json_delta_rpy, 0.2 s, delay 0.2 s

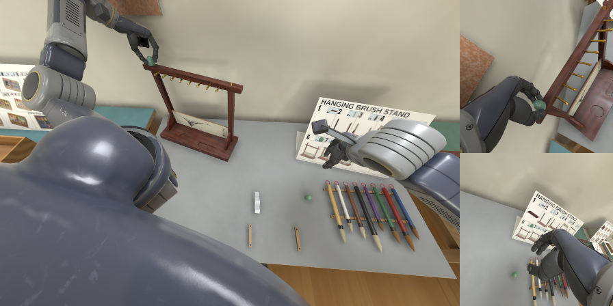R 443 -78 280, -1 0 -100, 100 0 -1, 28, tips 15 25 125, 24 68 126, 6 68 126, -10 40 66, -22 39 60. L 439 642 372, 0 0 -100, -96 27 0, 18, tips 16 -30 125, 24 -62 125, 6 -63 126, -10 -41 56, -22 -41 51. Base. Head 34 57. Camera 91 41 675, 45 30 -84, 55 -83 0

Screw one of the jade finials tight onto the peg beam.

{"right": {"position": {"x": -0.5, "y": -0.1, "z": 0.2}}, "left": {"position": {"x": -0.3, "y": 0.8, "z": 0.0}, "rotation": {"roll": 0.1, "pitch": 0.2, "yaw": -0.3}, "grip": 0.25, "thumb": {"thumb_x": 0.0, "thumb_y": 1.4, "thumb_z": 0.1}, "index": {"index_x": -0.2, "index_y": -2.8, "index_z": 0.1}, "middle": {"middle_x": 0.0, "middle_y": -2.5, "middle_z": -0.1}}}
